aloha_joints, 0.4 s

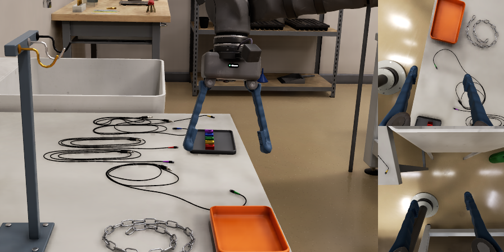R joints 66 50 -57 89 121 -130 74, 570 -349 949, 0 0 -100, 11 -99 0, 124. L joints 90 29 -104 54 114 -100 148, 698 349 906, 5 26 -96, 100 0 5, 124. Camera 876 1293 1231, -11 -95 -29, -99 11 2
[1.567, 0.502, -1.811, 0.941, 1.985, -1.741, 2.583, 1.00, 1.156, 0.868, -0.998, 1.560, 2.120, -2.274, 1.299, 1.00]

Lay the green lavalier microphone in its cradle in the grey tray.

[1.580, 0.496, -1.841, 0.890, 2.066, -1.850, 2.698, 1.00, 1.156, 0.867, -0.998, 1.560, 2.120, -2.274, 1.299, 1.00]
